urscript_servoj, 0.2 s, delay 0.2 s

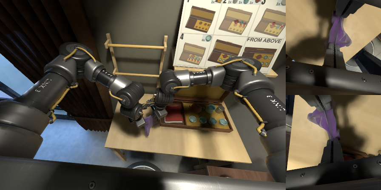R joints 84 11 -104 107 -69 -12 63, 436 -37 171, 3 15 -99, 86 51 10, 3. L joints 88 6 -113 123 -67 -29 143, 394 35 173, 21 -17 -96, -85 -52 -9, 2. Torso joints 889. Base. Head 5 52. Camera 126 4 758, 62 5 -78, 8 -100 0
servoj([1.4672, 0.1955, -1.8102, 1.8700, -1.2048, -0.2134, 1.0985]) # right
rq_move(249) # right
servoj([1.5384, 0.1122, -1.9708, 2.1387, -1.1632, -0.5000, 2.4964]) # left
rq_move(251) # left
set_torso([0.889])
set_base([0.000, 0.000, 0.0000])
set_head([0.0787, 0.8990])

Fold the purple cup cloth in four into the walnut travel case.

servoj([1.4522, 0.3256, -1.8203, 1.9957, -1.2324, -0.2903, 1.2778]) # right
rq_move(245) # right
servoj([1.5016, 0.0583, -1.9364, 2.0200, -1.0965, -0.4785, 2.2204]) # left
rq_move(246) # left
set_head([0.0777, 0.8982])
